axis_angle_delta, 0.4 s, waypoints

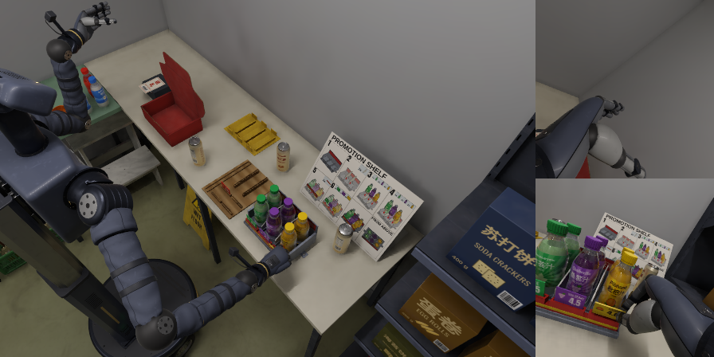R 397 -538 78, 47 15 -87, 86 -31 41, 0, tips 15 39 125, 17 51 126, 7 44 67, -10 42 59, -21 40 53. L 546 331 607, 92 -40 5, -40 -92 -1, 96, tips 15 12 123, 21 -106 124, 4 -106 125, -13 -107 122, -28 -104 102. Base. Camera -70 -867 1272, 47 38 -80, 62 -78 -1

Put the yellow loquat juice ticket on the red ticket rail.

right position: 0.5 -0.1 -0.8; rotation: -0.21 -0.07 -0.97 0.4; thumb: 0.1 0.7 -0.2; index: 0.1 -0.7 -0.2; middle: 0.0 0.0 0.0; ring: 0.0 -0.1 0.0; little: 0.0 0.0 0.0
left position: 0.0 0.0 0.0
base: 0.0 0.0 0.0
